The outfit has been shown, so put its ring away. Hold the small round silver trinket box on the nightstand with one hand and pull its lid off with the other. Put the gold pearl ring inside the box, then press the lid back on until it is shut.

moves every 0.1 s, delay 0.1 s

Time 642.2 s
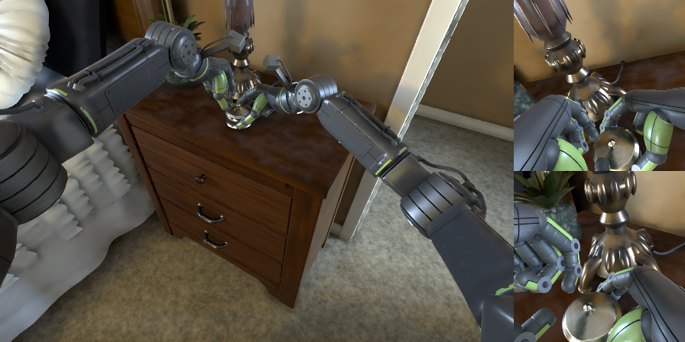C546 R489605397427568497496499600054t515513624i524582625m507582625r490542556l478542551e572590314 L485592394528596506490509401010t517471607i517435608m506456574r490460566l479461559e435554299

R499499497
R499498494t505549483i497473494m499477494
R498498491t505547484
R498498490
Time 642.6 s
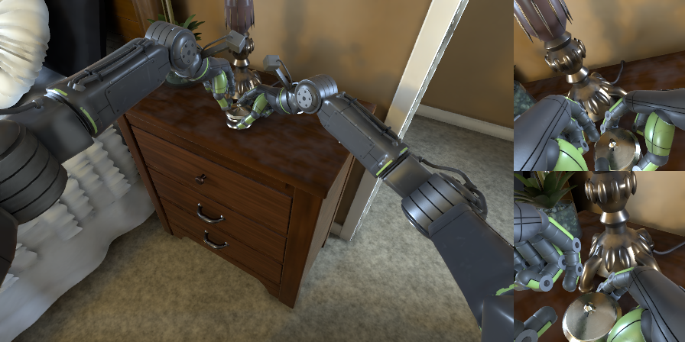C546 R489604395427569497496500600054t515513624i524582625m507582625r490543556l478542551e573591313 L485592394528596506490509401010t517471607i517435608m506456574r490460566l479461559e435554298

R498498491t505546485i498474495m499478494
R499499493
R499500495
R499500497
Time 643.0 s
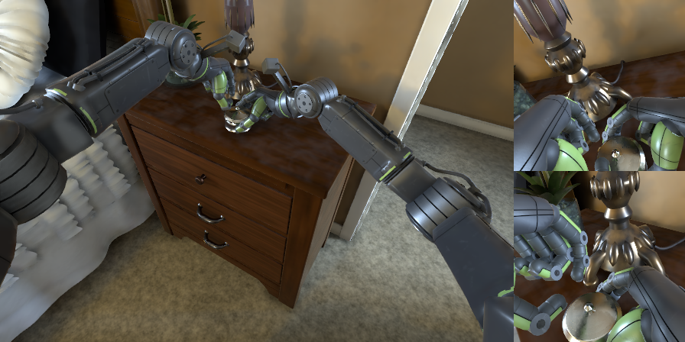C546 R489605392427568497496500600054t515513624i524582625m507582625r490543556l478542551e574592312 L485592394528596506490509401010t517471607i517435608m506456574r490460566l479461559e435554298

R499500498t505545486i498475495m498479495
hold
hold
Rm499479495 L504504499
L507510499
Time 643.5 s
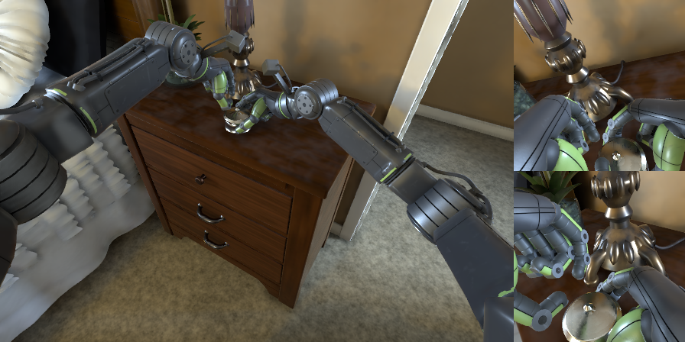C546 R489605392427568497496499600054t515513624i524582625m507582625r490543556l478542551e574592312 L485592394528596506490509401010t517471607i517435608m506456574r490460566l479461559e435554298

L507513499
L504513499
L503512499
L501509499
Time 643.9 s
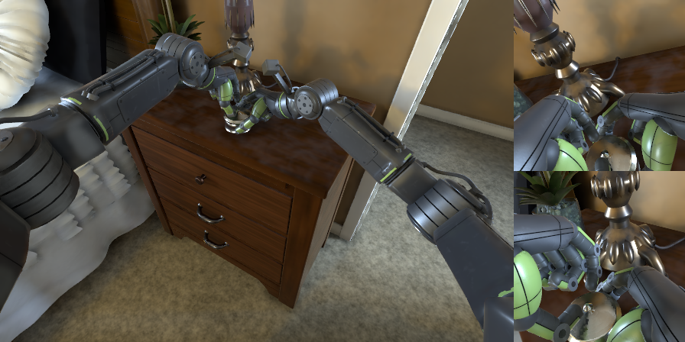C546 R489605392427568497496500600054t515513624i525582625m507582625r490543556l478542551e574592312 L488598394528596506490509401010t517471607i517435608m506456574r490460566l479461559e437558299

L499507499
L499506499
L499506499
hold
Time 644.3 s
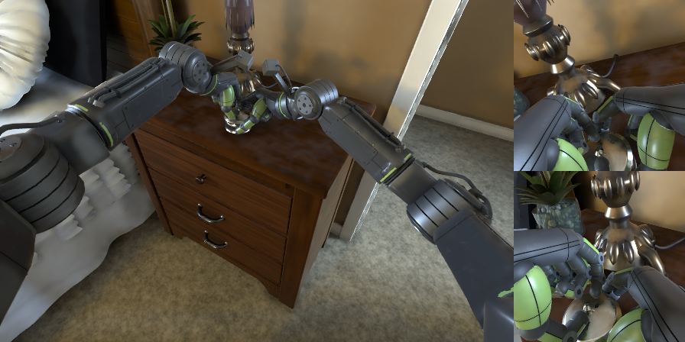C546 R489605392427569498496499600054t515513624i525582625m507582625r490543556l478542551e574592313 L488600394528596507490510401010t518471605i517435608m506456574r490460566l479461559e438559299

Lt500501502
Lt500501503
L499504499t500497503i501505500
L498502498t500497502
L498501498t500497502i501505500
Lt499497501i500505500
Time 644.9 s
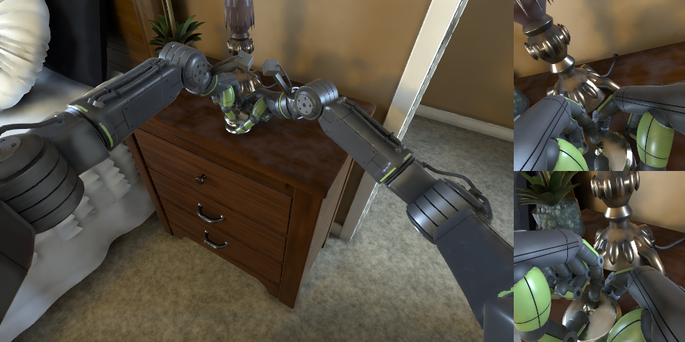C546 R489605392427569498496499600054t515513624i525582625m507582625r490543556l478542551e574592313 L488600394528596506490509401006t518469605i518439608m506456574r490460566l479461559e437559299

R499500498 Li500505500
Lt499497501i500505500
Lt499496500i500500499
Rt506544486i497475495
Lt500501500i501502499
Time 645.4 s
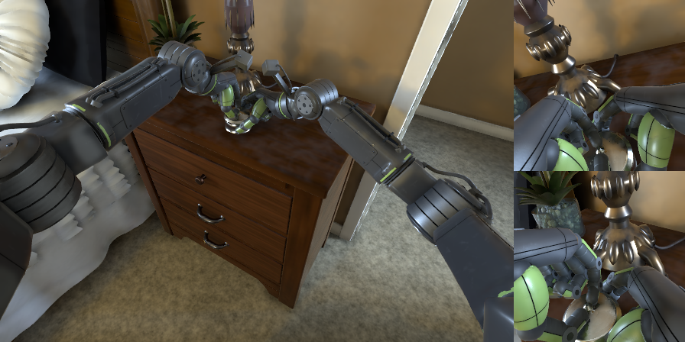C546 R489605392427569498496499600054t515513624i525582625m507582625r490543556l478542551e574592313 L488599394528596506490509401001t518465605i518442608m506456574r490460566l479461559e437559299

Lt501490495i503513493m500500499r500500499l500500499
Lt503479488i505523484m500500497r500500497l500500497
Lt504472481i506526478
Li506525480m500500497r500500497l501500498
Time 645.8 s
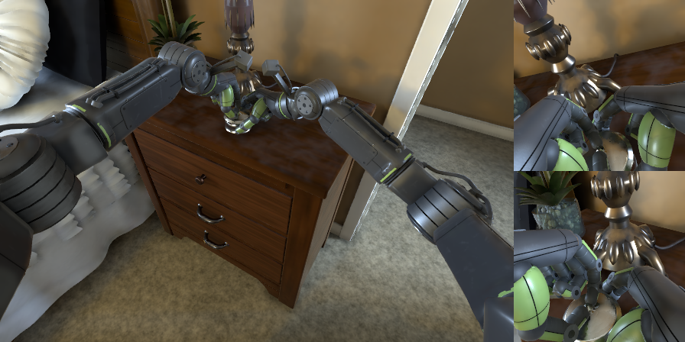C546 R489605392427569498496499600054t515513624i524582625m507582625r490543556l478542551e574592313 L488600394528596507491510401000t518464604i519446607m506456572r490460564l479460557e437559299

Lt504474483i506524482m500500497r500500497l501499498
Li506524481m500500497l500499498
Rt506545485 Lt504476484i506523482m500500497r500500497l500500498
Lt503477484m500500497l500500498
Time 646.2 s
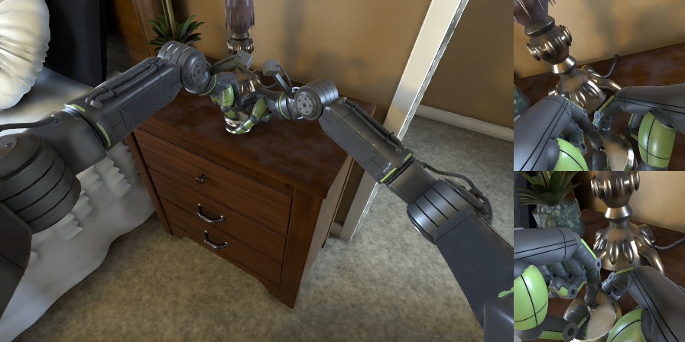C546 R489605392427569498496499600054t515513624i524582625m507582625r490543556l478542551e574592313 L488599394528596507490510401000t518463605i519445607m506456567r490460560l479460554e437559299

hold
L499500498m500500497r500499498l500499498
R499501499 L499496498
R499502499 L500494499t504476483m500499498r500499499
R499503498 L500492499t504476482i506524480r499498499
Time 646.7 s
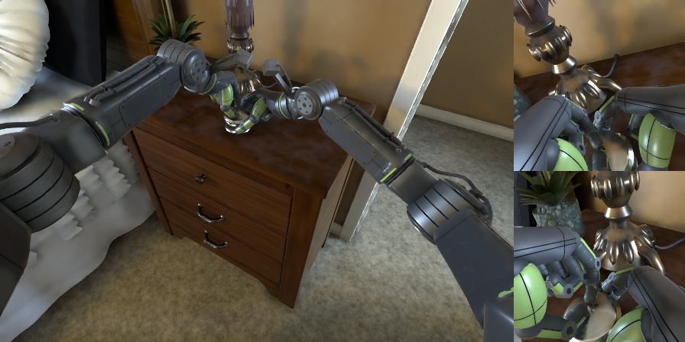C546 R489605392427568498496499600054t516513624i524582625m507582625r490543556l478542551e574592312 L488599394528596506491509401000t517463606i519445608m506456564r490459557l478459552e437558299

L500490498
R499504499 L500488498t504475480i506525478
R499503499 L499490498
L499492500t504478483i506522481m500500499r500499499l500499499
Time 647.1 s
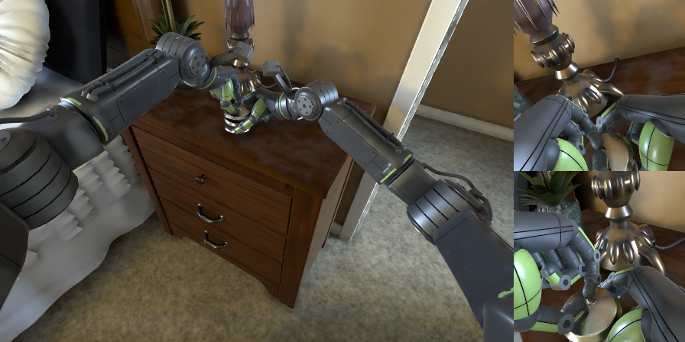C546 R489605392427568498496499600054t518512624i524582625m507582625r490543556l478542551e574592313 L488595394528596506490509401000t517463606i519445609m506455563r490458557l478459552e437557299

R499502499 L499491500t503481487i504519485m500499498r500499498
R499501499 L500490499t503485490i504516488m500499498l500499498
L499493498t502488492i503513490r500499499l500500499
Rt502545485
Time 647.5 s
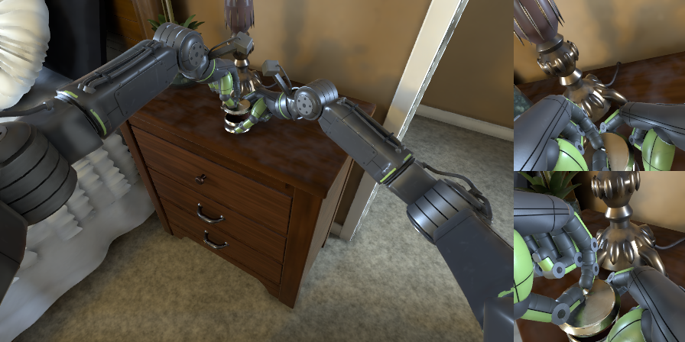C546 R489605392427568498496499600054t518512624i524582625m507582625r490543556l478542551e574592312 L488592394528596506490509401000t518463606i519446608m506454561r490457555l478458550e437555299

L499499499
Li503513491m500501501l501500501
Rt501535491i498481497m499485497 L499498499
Rt500512499i499494500m500495500 L496495499
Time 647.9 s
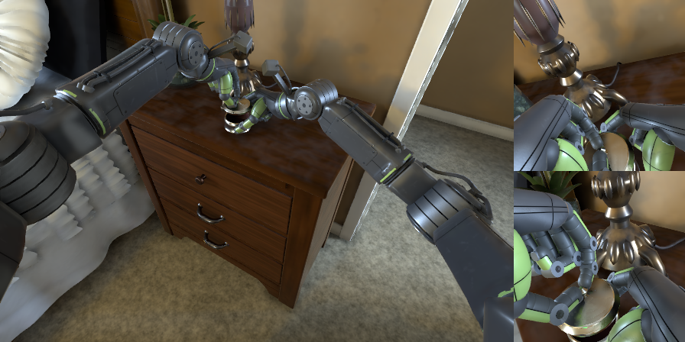C546 R489605392427568498496499600054t517512624i524582625m507582625r490543556l478542551e574592312 L488592394528596506490509401000t518464606i519446608m506455562r490456555l478458550e437555299

Rt500499500i500501500m500501500 L493493499
Rt501497500i500503500m500503500 L489492499
Rt501496500i500505500m500505500 L484492500
Rt500484499i500516500m499517500r500498503l501498502 L480494501
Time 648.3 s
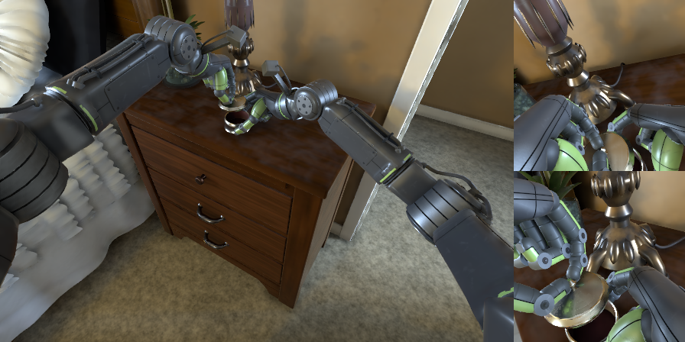C546 R489605392427568497496499600060t517509624i524585625m508584625r490543556l478542551e574592312 L484589394528596506490509401000t518464606i519446608m506455562r490456555l478458550e435554299

R500499499t499486499i500512500m498520500r500499503l501497503 L479497501
R503496499t498493499i499504499m498519499r500498506l500498505 L478498501
R506492499500500499500t499500500m498512499r500500504 L479498501
R508486500500500498500t499502501m499503500r500500504l500500502 L481498501
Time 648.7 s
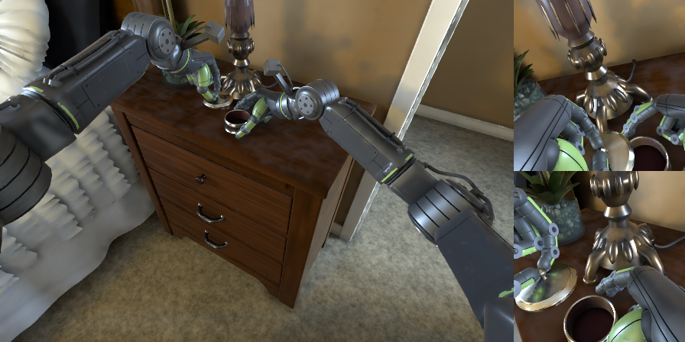C546 R490604391428569497496500600089t516496624i524595625m506607624r490541562l478539556e575591312 L474588395528596506490509401000t518464606i519446608m506455562r490456555l478458550e430554297

R510481500500500497500m500491501r500500502l501500502 L483498501
R514477500500500496500m501488501r500500502 L486498500
R517475499500500496500t500501500r500500502l500500502e503492503 L489498499e497497499
R515477499500500497500e508487503 L492499499
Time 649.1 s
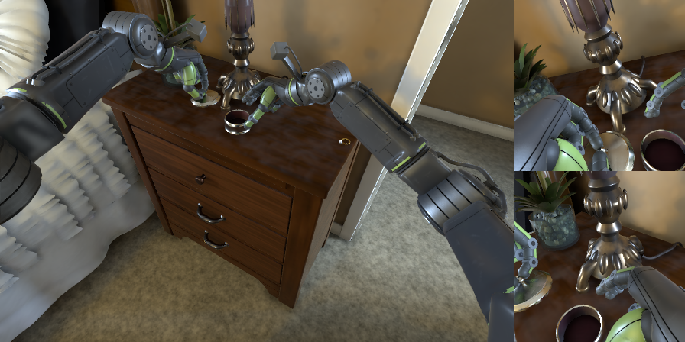C546 R495597392431572497496500600083t515498625i523595625m506597625r490541564l479539558e578588313 L469588395528596506490509401000t518464606i519446608m506455562r490456555l478458550e428554297

R511484499500500497500m500499500r500499501l500500501e509484504 L493498500
R506490500r500499501
hold
hold
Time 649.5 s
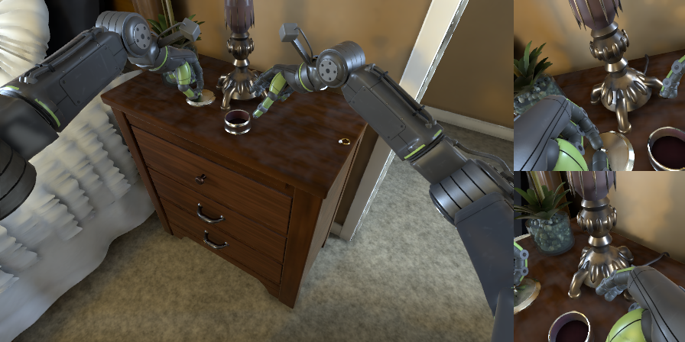C546 R500591392433574497496500600082t515498624i523595625m507596625r490540566l478539559e581583314 L466588396528596506491509401000t518464606i519446608m506455562r490456555l478458550e427553297

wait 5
Ri500501500m500499500
Rt500497500i498503500m499486498
R499498499t500494500i495507500m498461482
Rt500491499i493508499m499456464
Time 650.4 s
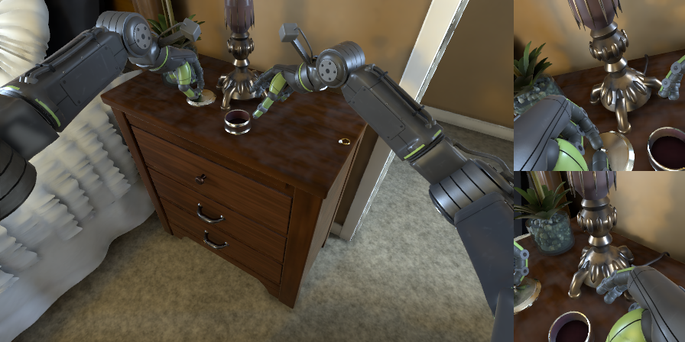C546 R500591392433574497496500600080t515496624i522598625m506585624r490540566l478539559e581583314 L467588396528596506490509401000t518464606i519446608m506455562r490456555l478458550e427553297

Rt500493499i494506499m501467459
R499499498m501487473 Lt503487492i503512492
hold
Rm500499494
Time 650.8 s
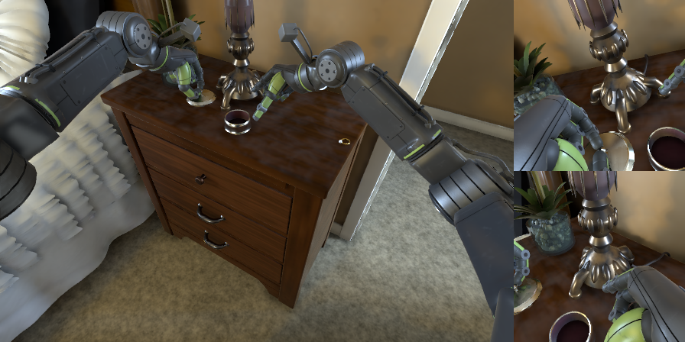C546 R499591392433574497496500600070t515488623i515604624m506544579r490540566l478539559e580583314 L467588396528596506490509401000t518464606i519446608m506455562r490456555l478458550e427553297

Rm500500495
hold
hold
hold
R505497498500501498500t500506501i500497501
